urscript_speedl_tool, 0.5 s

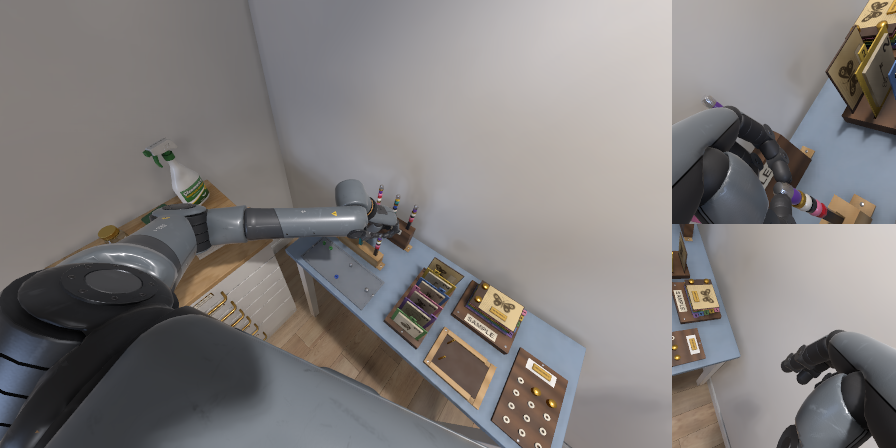R 708 197 -139, 1 96 -28, 13 28 95, 96, tips 17 -13 122, 29 106 123, 6 107 125, -18 107 121. L 138 603 410, -1 100 2, -95 0 -33, 0, tips 15 -34 107, 25 -56 108, 6 -44 64, -13 -41 57. Base. Head 22 53. Camera 1559, 0 80 60, 100 0 0

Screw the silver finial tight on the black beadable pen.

speedl(in_tool([0.000, 0.000, 0.000, 0.00, 0.00, 0.00]), a=5) # right
rq_move(0) # right
set_thumb([0.000, 0.000, 0.000]) # right
set_index([0.000, 0.000, 0.000]) # right
set_middle([0.000, 0.000, 0.000]) # right
set_ring([0.000, 0.000, 0.000]) # right
speedl(in_tool([0.006, -0.004, -0.001, 0.02, -0.01, 1.82]), a=5) # left
rq_move(255) # left
set_thumb([0.000, 0.000, 0.000]) # left
set_index([0.000, 0.000, 0.000]) # left
set_middle([0.000, -0.002, -0.003]) # left
set_ring([0.000, 0.000, 0.000]) # left
set_base([0.000, 0.000, 0.000])
set_head([0.00, 0.00])
